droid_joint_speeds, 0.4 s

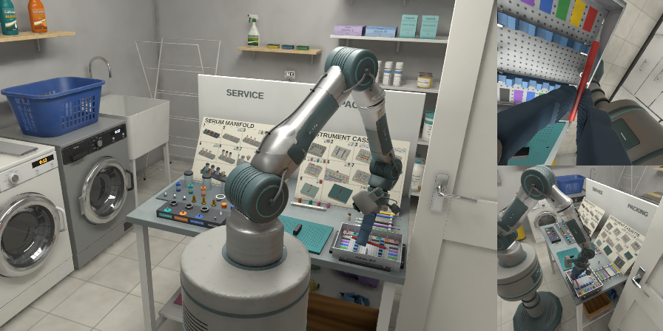R joints 6 40 114 -5 47 -124, 431 -61 69, -36 -3 -93, -79 -52 32, 7. Torso joints 267. Base. Camera -596 -723 786, 59 71 -37, 77 -63 2

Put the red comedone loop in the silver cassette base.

[0.01, 0.01, -0.01, 0.03, 0.02, -0.03, 0.95, 0.000, 0.000, 0.000, 0.000]
